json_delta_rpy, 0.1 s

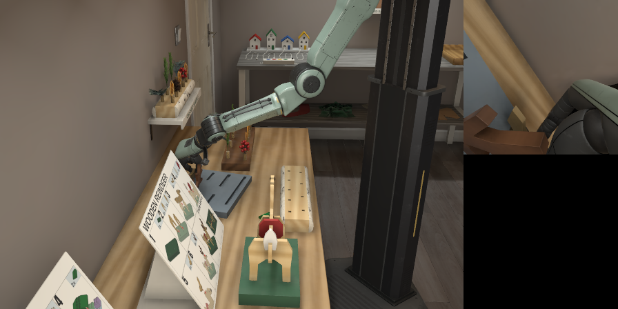R 550 -361 49, -39 -31 -87, 63 -78 0, 0, tips 20 42 149, 22 66 150, 8 53 88, -13 48 78. Base. Camera 1293 1110 834, -48 -78 -41, -85 53 -2

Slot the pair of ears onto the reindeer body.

{"arm": {"middle": {"middle_x": 0.0, "middle_y": -0.1, "middle_z": -1.7}, "ring": {"ring_x": 0.0, "ring_y": 0.0, "ring_z": -0.9}}}
